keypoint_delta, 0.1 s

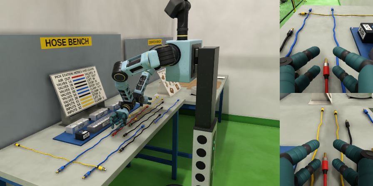R 48 515 1711, 37 38 85, 92 0 -40, 20, tips 19 -18 131, 19 18 131, -19 18 131, -19 -18 131. L -160 515 1224, -38 39 -84, -91 0 41, 20, tips 19 18 131, 19 -18 131, -19 -18 131, -19 18 131. Base. Camera 574, -1 25 97, 100 2 0

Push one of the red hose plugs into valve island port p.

R499525500495501501504501498t500501500i500500500m500501501r500499501 L498524497507501497499501501t500500500i500500500m500500500r500500500 B500500500
